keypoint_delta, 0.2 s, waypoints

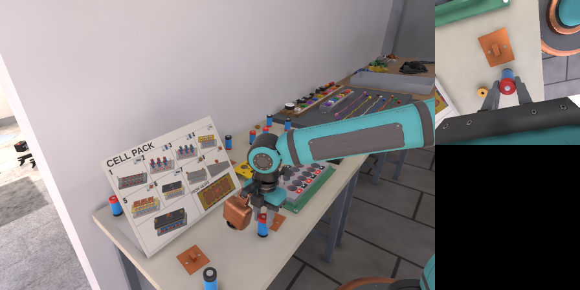R 108 545 560, 0 100 0, 73 0 -68, 31. Base. Camera 605, -2 46 89, 100 5 0

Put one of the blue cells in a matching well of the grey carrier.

R500489501523500479478500521
